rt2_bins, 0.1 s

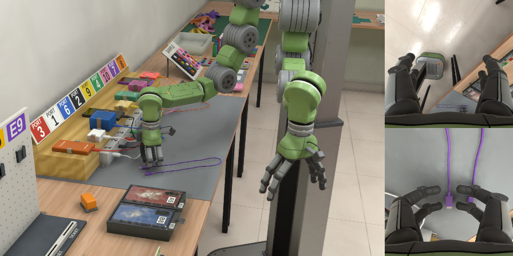R 471 -60 14, 0 0 -100, -6 100 0, 26, tips 18 -21 130, 18 21 130, -18 21 131, -18 -21 131. L 250 578 255, 0 0 -100, 100 10 0, 126, tips 18 74 147, 18 -74 147, -18 -74 147, -18 74 147. Base. Camera 815 1549 893, -27 -87 -41, -96 28 3

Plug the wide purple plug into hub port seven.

0 128 128 125 128 128 128 202 128 128 128 128 128 128 128 128 128 128 128 128 128 128 128 128 128 128 0 128 128 128 128 128 128 128 128 128 128 128 128 128 128 128
